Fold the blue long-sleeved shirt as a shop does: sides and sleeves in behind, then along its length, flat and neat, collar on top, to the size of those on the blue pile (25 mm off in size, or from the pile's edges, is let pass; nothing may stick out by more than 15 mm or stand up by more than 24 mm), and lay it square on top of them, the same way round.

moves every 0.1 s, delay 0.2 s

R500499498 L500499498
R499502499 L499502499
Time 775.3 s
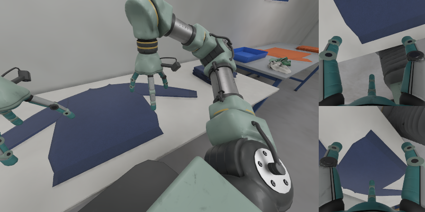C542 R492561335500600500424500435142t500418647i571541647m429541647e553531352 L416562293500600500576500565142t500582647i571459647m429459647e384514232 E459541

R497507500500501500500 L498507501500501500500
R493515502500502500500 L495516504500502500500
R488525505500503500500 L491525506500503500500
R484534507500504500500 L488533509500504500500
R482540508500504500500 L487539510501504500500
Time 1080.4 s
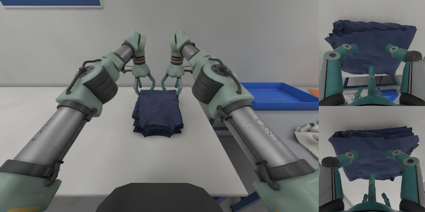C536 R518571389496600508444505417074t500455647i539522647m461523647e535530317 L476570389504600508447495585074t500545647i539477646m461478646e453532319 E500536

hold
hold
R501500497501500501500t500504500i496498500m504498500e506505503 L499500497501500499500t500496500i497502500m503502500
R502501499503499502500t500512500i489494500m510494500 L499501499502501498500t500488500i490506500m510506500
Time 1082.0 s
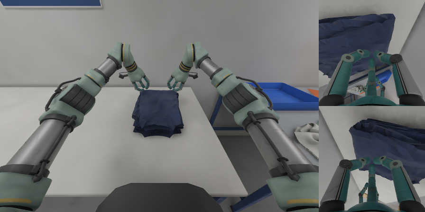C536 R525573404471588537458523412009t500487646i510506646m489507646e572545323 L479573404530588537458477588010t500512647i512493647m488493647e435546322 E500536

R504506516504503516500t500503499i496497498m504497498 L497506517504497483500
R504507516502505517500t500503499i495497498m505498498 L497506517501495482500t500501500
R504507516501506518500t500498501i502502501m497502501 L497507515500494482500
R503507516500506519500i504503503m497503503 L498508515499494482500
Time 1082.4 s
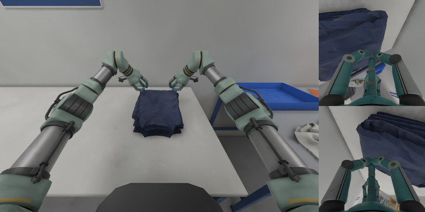C536 R518579406456578544455523414001t500490645i507503644m493504644e570557319 L471579406544578545454477586008t500511647i511494647m490494647e424558318 E500536

R503507515500506519500i504503502 L498508514500494482500
R502507515500506519500t500499501 L498508514499494482500
R502508514500506518500 L498508514500494482500
R501508513500506518500 L499508513500494482500
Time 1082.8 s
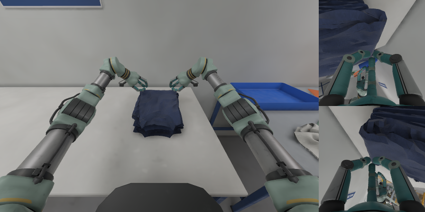C536 R526578416444568547445513417007t500488646i510506646m490506646e576559323 L478578416556568547445488582008t500512647i511494647m490494647e432559322 E500536

R501508511500505516500 L499508511500495484500
R501506509500505514500 L499506509500495486500
R501504506500504510500 L499504505500496489500
R501502503500503507500 L500502502500497493500
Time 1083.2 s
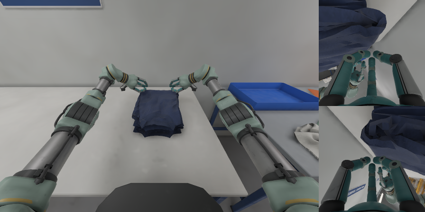C536 R526580421435556551439501421008t500488647i510506646m490506647e575564323 L478580421565557551439500579008t500512647i511494647m490494647e434563322 E500536

R500500500500501504500 L500500500500499496500
hold
R500499497500500501500 L500498497
hold
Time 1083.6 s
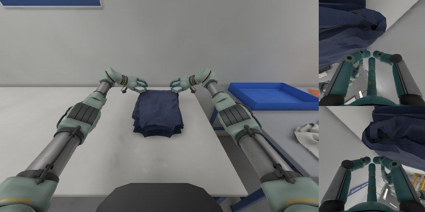C536 R526582423432551552437495423008t500488647i510506646m490506647e573565323 L478582423568551552437505577008t500512647i511494647m490494647e435564322 E500536

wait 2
R500498496
R500498495
hold
R500498495
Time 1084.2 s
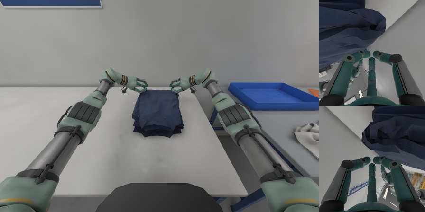C536 R526582423432551552437495423008t500488647i510506646m490506647e573565323 L478582423568551552437505577008t500512647i511494647m490494647e436563322 E500536

hold
hold
hold
R500499497 L500499496
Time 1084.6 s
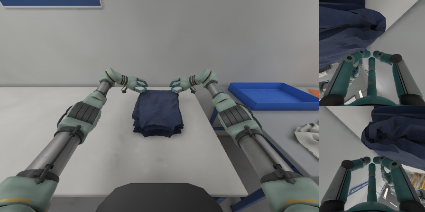C536 R526581423432551552437495423008t500488647i510506646m490506647e574566323 L478582423568551552437505577008t500512647i511494647m490494647e436563322 E500536

R500501497 L500501496
R499503497 L500503496
R499505497 L500505496
R499506498 L500506496
R500506498 L501506496500499500500
R500506498 L501506496
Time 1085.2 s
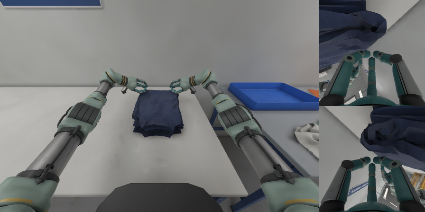C536 R526583423432551552437495423008t500488647i510506646m490506647e574567322 L477583423568551552437505577008t500512647i511494647m490494647e436564322 E500536

R500506497 L501506496
R500506497 L500506496
R500506497 L500506496
R500506497 L500505497
